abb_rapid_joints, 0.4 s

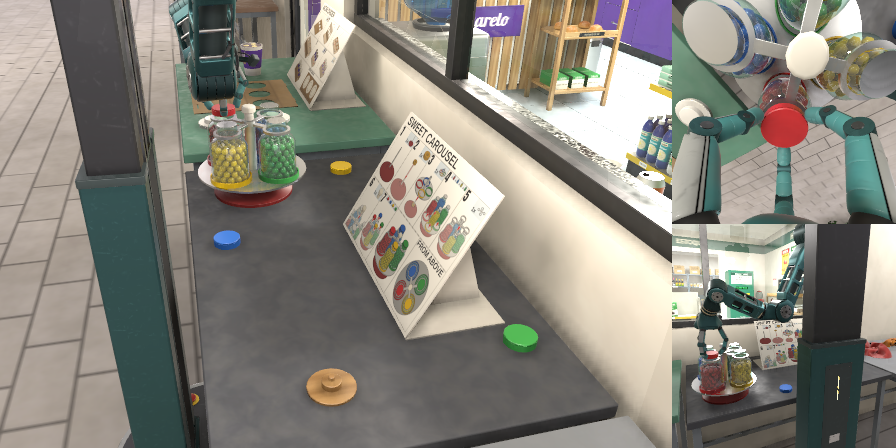R joints -100 18 97 -38 -97 -121, 77 419 212, 0 0 -100, -87 -49 0, 56, tips 0 -36 152, 32 18 152, -32 18 153. Torso joints 824. Base. Camera 66 -1091 706, 17 86 -49, 98 -19 1
MoveAbsJ [-99.6,17.8,97.2,-37.5,-97.0,-120.8], vmax, fine, tool0;
g_MoveTo 56.3;
Set_thumb [0.0,-35.8,151.9];
Set_index [31.8,18.4,152.3];
Set_middle [-31.8,18.4,152.9];
Set_torso [823.5];
Set_base [0.0,0.0,0.0];

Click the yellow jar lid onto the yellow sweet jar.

MoveAbsJ [-91.8,22.8,101.5,-35.4,-100.5,-131.9], vmax, fine, tool0;
g_MoveTo 84.7;
Set_thumb [0.0,-50.6,152.6];
Set_index [44.4,25.7,151.9];
Set_middle [-44.4,25.7,152.4];
